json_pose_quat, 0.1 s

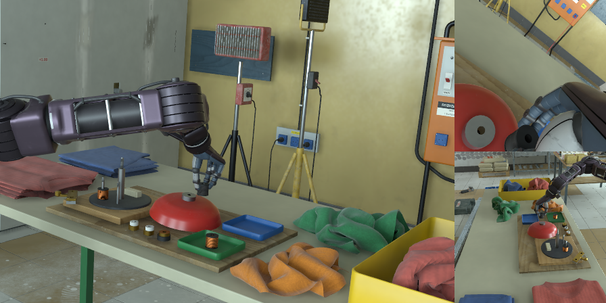R 575 -261 117, 1 8 -100, 99 -17 -1, 20, tips 13 22 104, 21 53 106, 5 55 105, -8 35 47, -18 35 43. Base. Camera -644 -1062 505, 84 51 -20, 53 -84 7
{"arm": {"position": [0.575, -0.261, 0.117], "rotation": [0.027, -0.764, -0.644, -0.028], "gripper": 0.020, "thumb": [0.013, 0.022, 0.104], "index": [0.021, 0.053, 0.106], "middle": [0.005, 0.055, 0.105], "ring": [-0.008, 0.035, 0.047], "little": [-0.018, 0.035, 0.043]}, "base": [0.000, 0.000, 0.000]}

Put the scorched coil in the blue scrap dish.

{"arm": {"position": [0.592, -0.309, 0.103], "rotation": [0.023, -0.753, -0.657, -0.027], "gripper": 0.005, "thumb": [0.014, 0.036, 0.101], "index": [0.019, 0.046, 0.103], "middle": [0.005, 0.048, 0.102]}}
